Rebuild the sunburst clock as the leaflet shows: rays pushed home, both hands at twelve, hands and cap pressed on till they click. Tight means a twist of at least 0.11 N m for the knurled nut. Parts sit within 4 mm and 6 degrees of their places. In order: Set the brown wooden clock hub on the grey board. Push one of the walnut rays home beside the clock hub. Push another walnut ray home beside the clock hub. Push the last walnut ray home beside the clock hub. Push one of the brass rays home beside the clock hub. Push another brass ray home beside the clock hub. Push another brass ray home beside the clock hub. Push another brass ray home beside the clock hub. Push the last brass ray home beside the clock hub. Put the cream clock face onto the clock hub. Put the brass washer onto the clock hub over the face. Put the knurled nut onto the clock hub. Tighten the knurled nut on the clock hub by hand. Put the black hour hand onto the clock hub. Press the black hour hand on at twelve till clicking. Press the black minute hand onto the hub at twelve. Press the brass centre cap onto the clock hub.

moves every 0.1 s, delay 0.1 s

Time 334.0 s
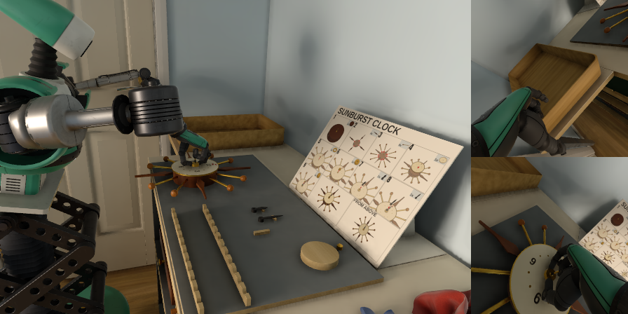C520 R472602502500600501593500537010t514529607i518563609m507545562r490543556l478541551e464537409 L432592616500600500400500496062t515506624i515401625m506457574r490460566l478461560e330557590

R500499500499520500500t506513493i503483490e501498519
R500499500499519500500
R500499500499514500500
R500499500500508500500
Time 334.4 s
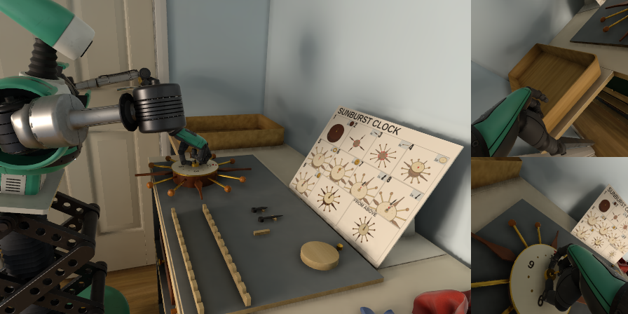C520 R472602502500600500599500514010t514529607i519563609m507545562r490543556l478541551e465537416 L432592616500600500400500496062t515506624i515401625m506457574r490460566l478461560e330558590

hold
hold
hold
hold
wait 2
